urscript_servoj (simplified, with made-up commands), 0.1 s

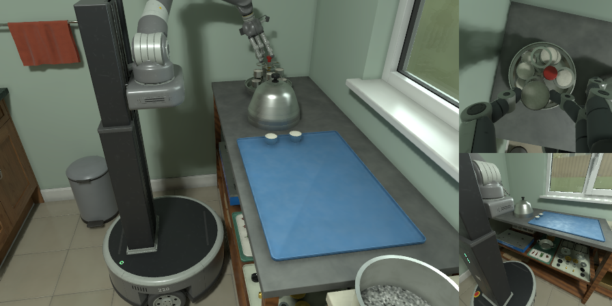R joints -83 56 -58 81 27 59 89, 572 494 996, 34 4 -94, 14 -99 0, 46, tips 0 -36 176, 30 102 174, 0 33 178, -30 94 176. Torso joints 781. Base. Camera 178 -1257 1508, 11 84 -54, 99 -14 -2
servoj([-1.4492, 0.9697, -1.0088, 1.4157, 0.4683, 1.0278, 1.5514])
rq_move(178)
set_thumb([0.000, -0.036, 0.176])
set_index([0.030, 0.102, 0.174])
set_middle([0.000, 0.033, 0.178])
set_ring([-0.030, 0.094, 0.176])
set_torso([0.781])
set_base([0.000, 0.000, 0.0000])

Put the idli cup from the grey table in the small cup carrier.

servoj([-1.4359, 0.9836, -0.9984, 1.4102, 0.4867, 1.0069, 1.5513])
rq_move(203)
set_thumb([0.000, -0.025, 0.174])
set_index([0.030, 0.108, 0.169])
set_middle([0.000, 0.019, 0.174])
set_base([0.000, 0.000, -0.0004])
